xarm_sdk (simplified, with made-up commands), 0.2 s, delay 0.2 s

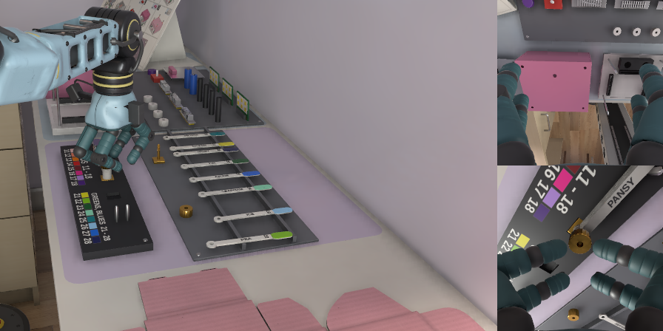R 380 -237 813, 0 0 -100, 77 64 0, 20, tips 19 -18 109, 19 18 109, -19 18 109, -19 -18 109. L 498 246 1023, 0 0 -100, 0 -100 0, 112, tips 19 66 131, 19 -66 131, -19 -66 131, -19 66 131. Base. Camera 243 -1046 1216, 38 82 -43, 92 -38 8
right.set_servo_cartesian([379.7, -237.4, 813.0, -179.9, 0.1, 129.6])
right.set_gripper_position(155)
right.move_thumb(18.6, -18.2, 108.7)
right.move_index(18.6, 18.4, 109.1)
right.move_middle(-18.6, 17.9, 108.6)
right.move_ring(-18.6, -17.9, 108.8)
left.set_servo_cartesian([498.1, 246.3, 1023.3, 180.0, 0.1, 0.0])
left.set_gripper_position(850)
left.move_thumb(18.6, 66.1, 131.0)
left.move_index(18.6, -66.1, 131.0)
left.move_middle(-18.6, -66.1, 131.0)
left.move_ring(-18.6, 66.1, 131.0)
base.move(0.0, 0.0, 0.0)

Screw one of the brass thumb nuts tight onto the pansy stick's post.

right.set_servo_cartesian([386.4, -217.0, 813.0, -179.9, -0.1, 196.8])
right.move_index(18.6, 18.4, 109.0)
right.move_middle(-18.6, 18.0, 108.5)
right.move_ring(-18.6, -17.2, 108.8)
left.set_servo_cartesian([498.0, 246.3, 1023.2, 179.9, 0.2, 0.0])
base.move(0.0, -0.1, 0.0)
